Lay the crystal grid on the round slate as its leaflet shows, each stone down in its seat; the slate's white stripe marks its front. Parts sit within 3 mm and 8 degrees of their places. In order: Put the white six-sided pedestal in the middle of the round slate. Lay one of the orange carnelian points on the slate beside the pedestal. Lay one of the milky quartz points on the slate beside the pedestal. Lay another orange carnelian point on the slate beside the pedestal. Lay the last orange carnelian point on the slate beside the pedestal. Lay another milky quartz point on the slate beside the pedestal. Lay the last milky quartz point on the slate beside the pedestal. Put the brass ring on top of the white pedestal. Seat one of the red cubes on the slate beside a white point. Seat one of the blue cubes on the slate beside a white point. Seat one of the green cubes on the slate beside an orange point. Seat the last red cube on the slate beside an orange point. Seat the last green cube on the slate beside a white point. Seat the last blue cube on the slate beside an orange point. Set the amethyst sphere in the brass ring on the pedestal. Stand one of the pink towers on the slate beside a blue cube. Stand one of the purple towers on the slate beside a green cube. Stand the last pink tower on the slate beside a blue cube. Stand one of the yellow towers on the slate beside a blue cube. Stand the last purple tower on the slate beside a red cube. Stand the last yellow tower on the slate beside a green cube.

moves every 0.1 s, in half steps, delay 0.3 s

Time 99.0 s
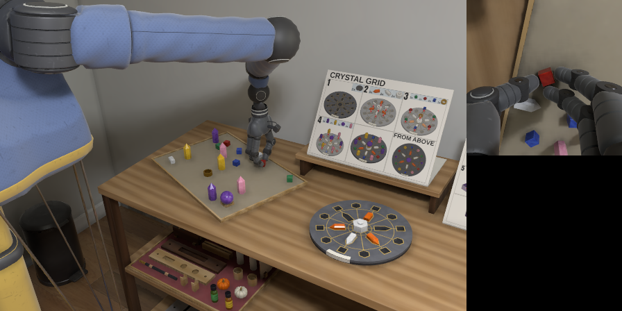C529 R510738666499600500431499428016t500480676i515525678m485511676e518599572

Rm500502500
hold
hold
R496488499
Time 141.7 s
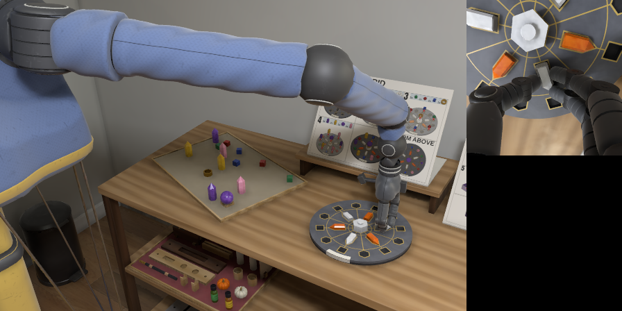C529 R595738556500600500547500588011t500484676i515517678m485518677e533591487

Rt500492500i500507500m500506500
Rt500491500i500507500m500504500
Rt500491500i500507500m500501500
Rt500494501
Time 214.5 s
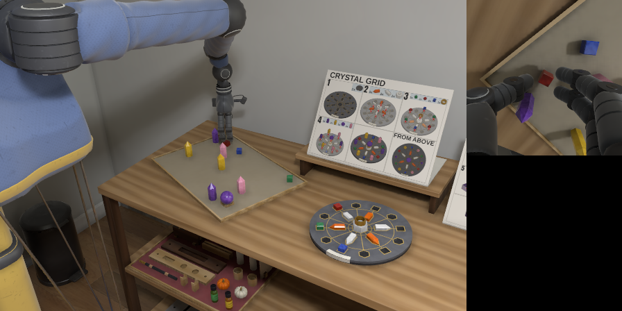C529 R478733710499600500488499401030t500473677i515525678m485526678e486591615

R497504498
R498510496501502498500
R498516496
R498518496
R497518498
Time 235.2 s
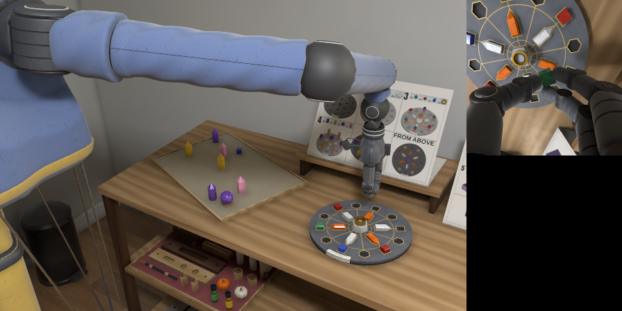C529 R588716568500600500540500591006t500485676i515520678m485507676e533589483

R544546468
R526542482
R510532490
R502520497
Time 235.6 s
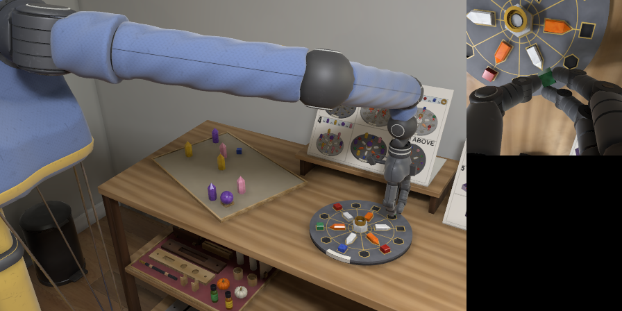C529 R603726556500600500558501582006t500485676i515520678m485507676e533594486

hold
hold
R496496499
hold
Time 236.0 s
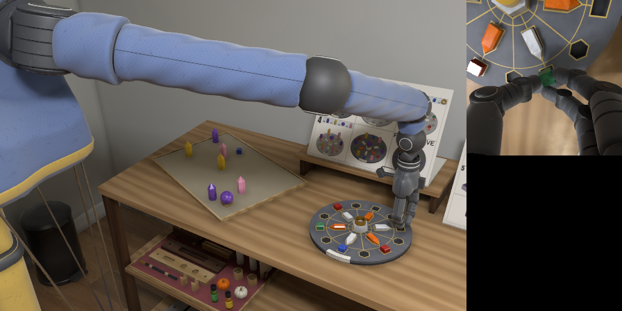C529 R607734553500600500558501581006t500485676i515520678m485507676e533598489

hold
R499500502500502500500
R500502503
R500504503i500490496
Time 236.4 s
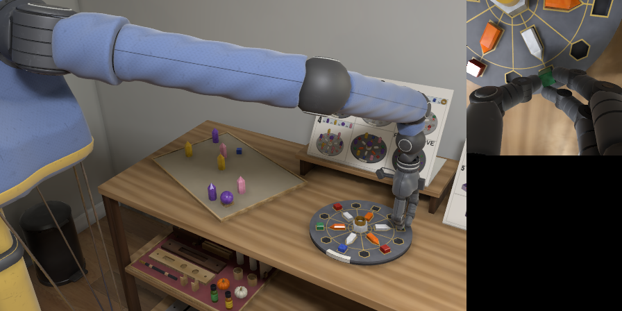C529 R607734553500600500558500582006t500485676i515520678m485507676e533598489

R499506502
R497506500503502500500
R497504500
R497502498500500500500
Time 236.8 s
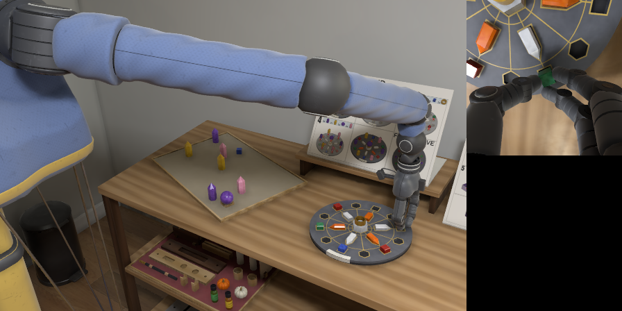C529 R608736554500600499559500581006t500485676i515520678m485507676e533599491

R497500500
R497500500
hold
R496496499
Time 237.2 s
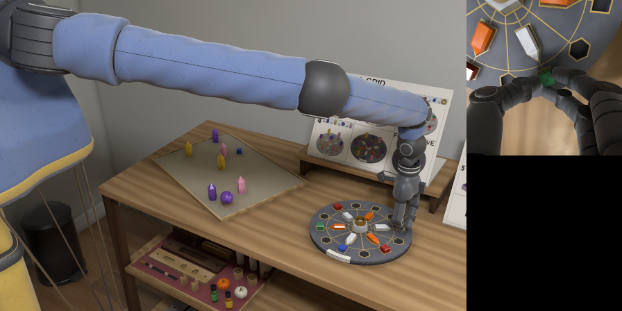C529 R608738554500600500559500581006t500485676i515520678m485506676e532600491

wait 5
Rt500505499i500491497
Rt500502499i500496499
Rt500499500i500501500m500501500
Rt500498500i500502500m500502500
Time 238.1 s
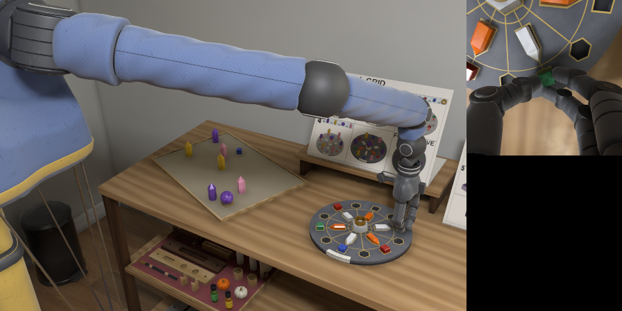C529 R608738554500600500559500581006t500485676i515520678m485506676e532601491

Rt500497500i500503500m500503500
Rt500496500i500504500m500505500
Rt500492500i500507500m500513501
Rt500492500i500508500m500513501
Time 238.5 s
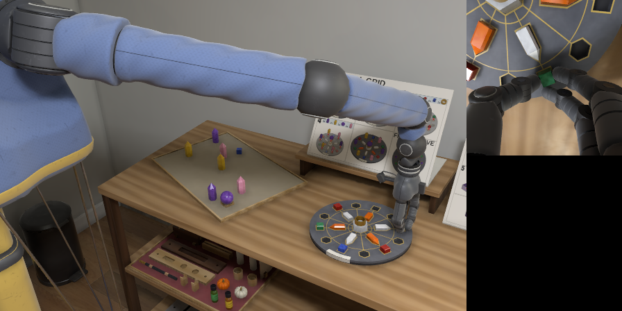C529 R608738554500600500559500581008t500484676i515521678m485507676e532600491

Rt500492500i500508500m500511501
Rt500496501i500506501
Rt500500501i500499501m500503501
Ri500497501
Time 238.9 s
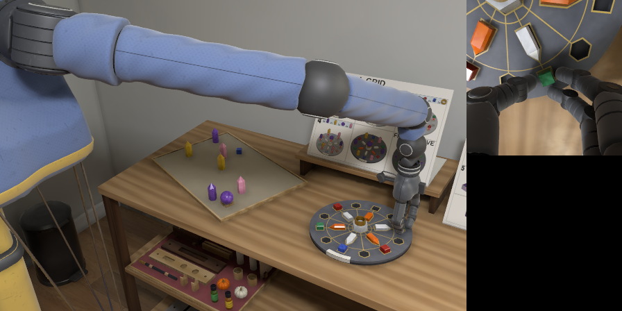C529 R608738554500600500559500581019t500478676i515525678m485515677e532601491

Ri500496500
Ri500494500
Rt500503499i500498499m500498499
Rt500506498i500497499m500496499
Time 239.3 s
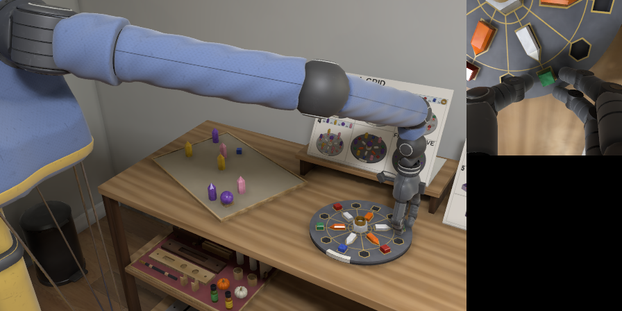C529 R608738554500600500559500581030t500474677i515529678m485523678e532600491

Ri500497499m500496499
R497494500t500498500i500498500m500501500
Rt500496501i500498501
R497492500m500503501
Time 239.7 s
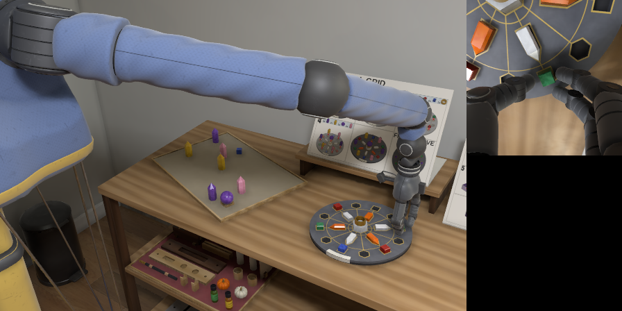C529 R608738553500600500559500581025t500477676i515525678m485522678e532601491

hold
hold
R496496499
Ri500501500
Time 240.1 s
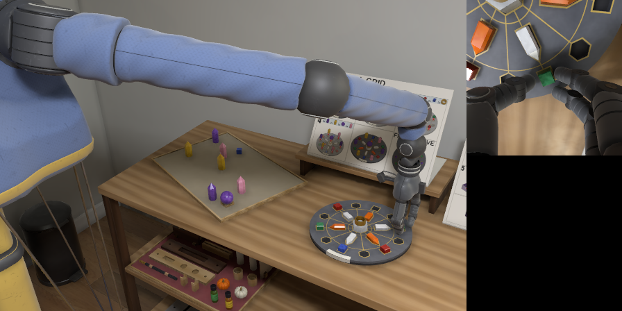C529 R608738554500600500559500581025t500476676i515523678m485523678e532600491

R496490499
R497482500
R494466505
R486450512t500499500
R471440529t500498500i500502500m500502500
R454438546500496500500t500498500
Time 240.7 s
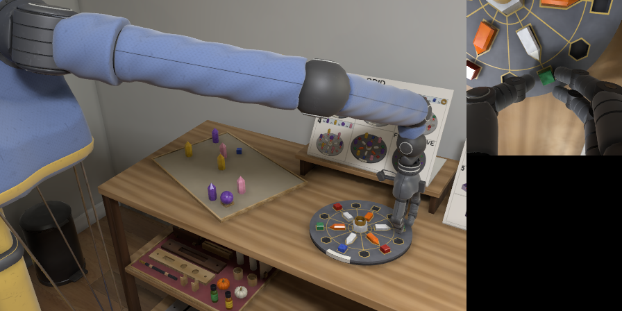C529 R608736554500600500559500581026t500475676i515524678m485524678e533600490

R440440565500490500500
R433446570499484502500e506482519
R429456577499480502500e507482530
R427462578499478502500
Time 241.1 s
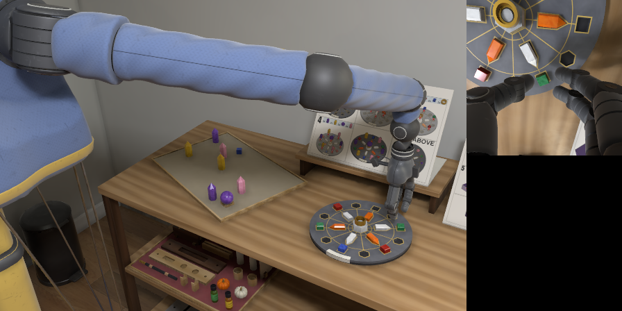C529 R603725560501600501558499581029t500474676i515525678m485525678e533595486

R426466580499474502500
R426472580499470502500
R425478581500468503500
R425484581500466503500e504500552
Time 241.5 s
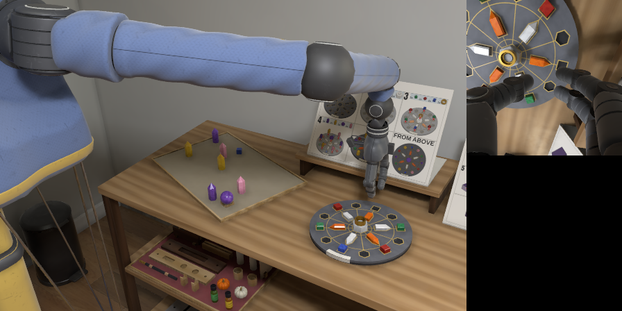C529 R590716573501600500548499588030t500473677i515526678m485525678e534590489

R428488581500464500500e505498561
R430492578500462500500e504500562
R430496575500462500500
R434496573502462501500
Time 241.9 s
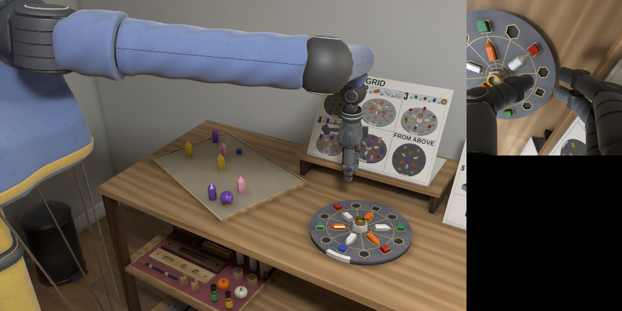C529 R573712593500600500525500597030t500473677i515526678m485525678e535589498

R434496573500462503500
R433498575499462502500
R432496579500462500500e495498574
R429494579500462500500
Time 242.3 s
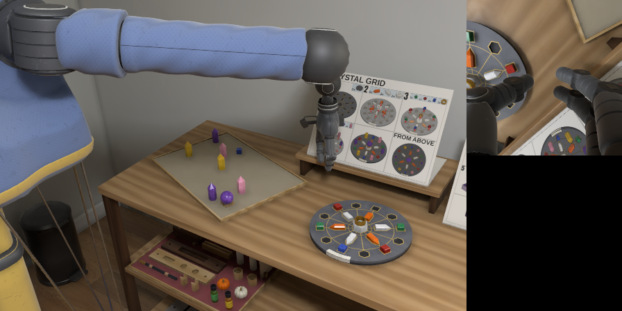C529 R559711609501600500497500600030t500473677i515526678m485525678e536589509

R428490581500462500500
R424492583500464500500
R427492583500466500500
R425494584500466500500e480502587
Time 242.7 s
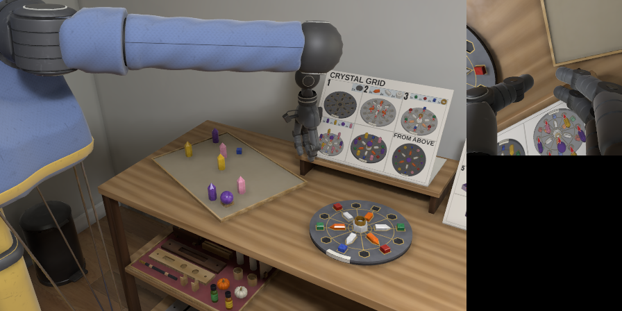C529 R545711626500600500469500595030t500473676i515526678m485525678e535589524

R425498584500468500500e477500585
R425502584500470500500e473504587
R425506584500472500500e469508589
R425510584502474501500
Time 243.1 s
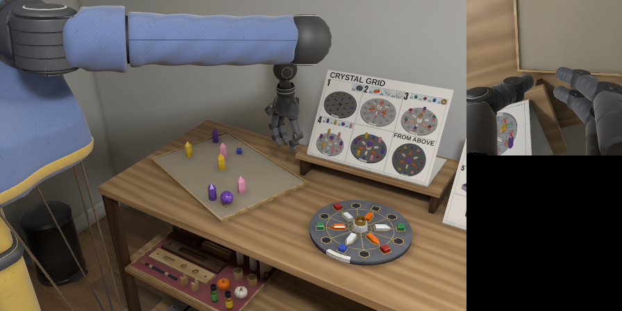C529 R530710644500600500445500584030t500473677i515526678m485525678e532589542

R427516583502476501500
R428524581501476498500
R429530582501478498500
R429536579501480498500e446524590
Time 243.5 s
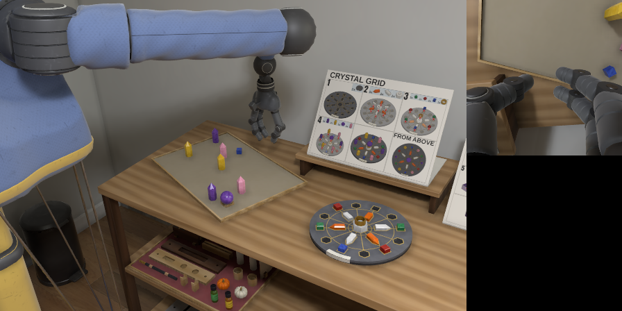C529 R515712662500600500429500571030t500473676i515526678m485525678e525590560

R437542572501486498500e445526581
R441544566501492498500e445532571
R454546553e450536558
R465544537
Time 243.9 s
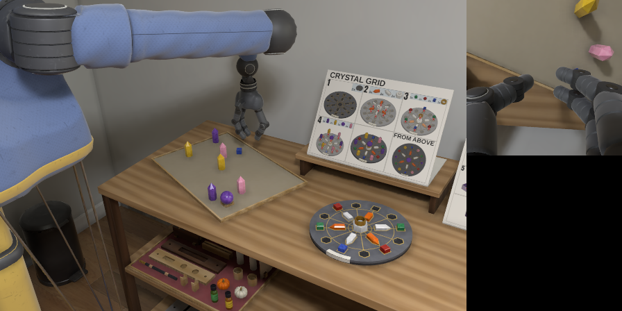C529 R500719679500600500419500558030t500473676i515526678m485525678e515595579

R480536520
R490524507
R494512501
R498504499
